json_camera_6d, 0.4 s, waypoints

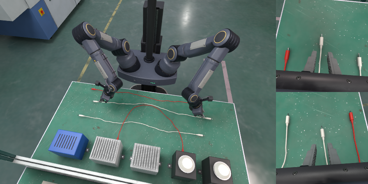R -253 47 1050, -54 40 74, 16 -81 56, 26. L 411 139 970, 57 55 61, -20 81 -55, 26. Base. Camera 950, -2 -56 -82
{"right": {"position": [-0.253, 0.047, 1.050], "rotation": [-0.823, -0.424, -0.379, 0.162, -0.814, 0.558], "gripper": 0.026}, "left": {"position": [0.411, 0.139, 0.970], "rotation": [0.796, -0.198, -0.573, -0.197, 0.809, -0.553], "gripper": 0.026}, "base": [0.000, 0.000, 0.000]}

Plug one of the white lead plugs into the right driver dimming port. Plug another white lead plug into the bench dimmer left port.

{"right": {"position": [-0.300, 0.061, 1.091], "rotation": [-0.827, -0.390, -0.405, 0.114, -0.822, 0.558], "gripper": 0.026}, "left": {"position": [0.459, 0.167, 0.999], "rotation": [0.798, -0.209, -0.565, -0.180, 0.813, -0.555], "gripper": 0.026}, "base": [0.000, 0.000, 0.000]}
